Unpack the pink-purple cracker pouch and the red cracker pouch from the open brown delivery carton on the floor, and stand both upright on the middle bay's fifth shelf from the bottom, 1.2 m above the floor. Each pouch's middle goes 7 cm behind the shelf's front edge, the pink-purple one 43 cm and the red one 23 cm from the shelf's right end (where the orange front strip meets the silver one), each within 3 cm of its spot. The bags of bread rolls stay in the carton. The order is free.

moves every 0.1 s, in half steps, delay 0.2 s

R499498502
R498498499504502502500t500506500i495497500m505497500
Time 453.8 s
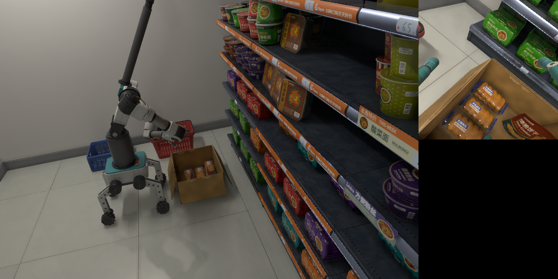C530 R413797796571562533541502409175t500404700i583548700m417548700e420737706

R498498495507508504500t500512500i490494500m510494500
R499496486516518508500t500511500i490494500m510494500
R498496478528528515500t500511500i491495500m509495500
R499494468542542522500t500511500i490495500m510495500
R499492459557556530500t500511500i491495500m509495500
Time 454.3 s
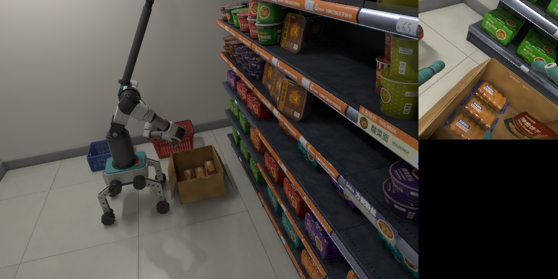C530 R413797795571562532536508407153t500417700i572541700m428541700e418739703

R498492449567570536500t500511500i491495500m509495500
R496490439576582540500t500511500i491494500m509494500
R496492430581588540500t500511500i491494500m509494500
R498492422585594540500t500509500i491495500m509495500
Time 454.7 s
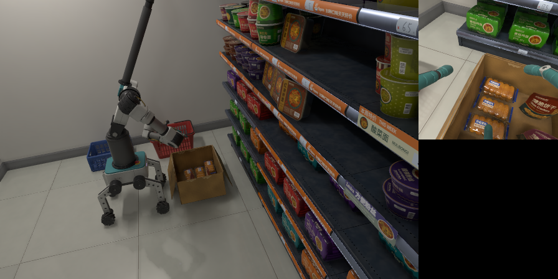C530 R412796788570565530502540408124t500432700i560535700m440535700e411747691

R497496419585596540500t500504500
R497498419584598538500i499500500m501500500
R498500422582598537500t500502500i498499500m502499500e407528406
R497502424582600534500t500506500i493496500m507496500e407522415
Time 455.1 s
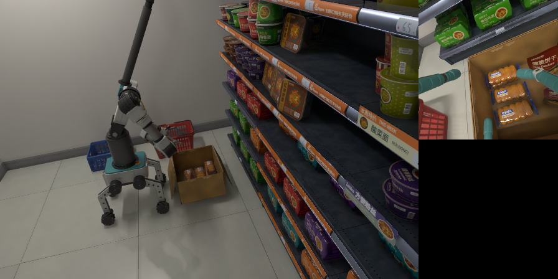C530 R412796776568569526450568447102t500442700i550529700m450529700e398754674

R498504427582600532500t500501500i499499500m501499500
R498508431582602532500
R498510436581602531500
R498514440580604529500
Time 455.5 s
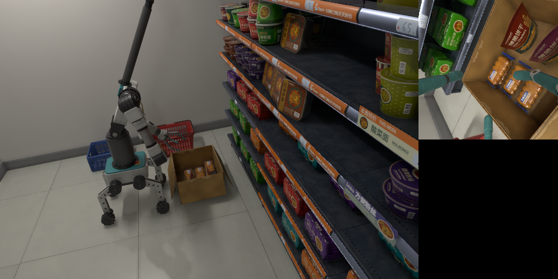C530 R412796764566572521425565513096t500445700i547527700m453527700e382757661

R498516444578606528500e402500455
R498520449579606526500e404498463
R498522452577608525500e405496470
R499526454577608525500e404494476
